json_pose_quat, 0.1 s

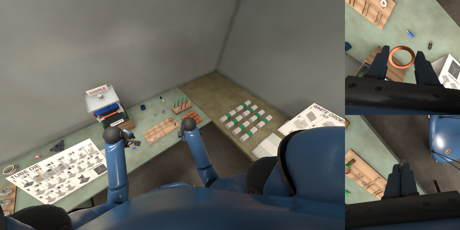R 411 -150 177, 9 2 -100, -99 6 -8, 6. L 431 188 242, 29 -2 -96, -75 62 -24, 48. Base. Camera 103 -15 902, 58 -11 -81, -19 -98 0
{"right": {"position": [0.411, -0.150, 0.177], "rotation": [0.037, -0.684, 0.728, -0.023], "gripper": 0.006}, "left": {"position": [0.431, 0.188, 0.242], "rotation": [0.126, -0.428, 0.892, -0.072], "gripper": 0.048}, "base": [0.000, 0.000, 0.000]}

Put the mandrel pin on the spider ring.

{"right": {"position": [0.411, -0.149, 0.177], "rotation": [0.037, -0.684, 0.728, -0.024], "gripper": 0.000}, "left": {"position": [0.431, 0.189, 0.242], "rotation": [0.126, -0.428, 0.892, -0.073], "gripper": 0.036}, "base": [-0.004, 0.038, 0.027]}
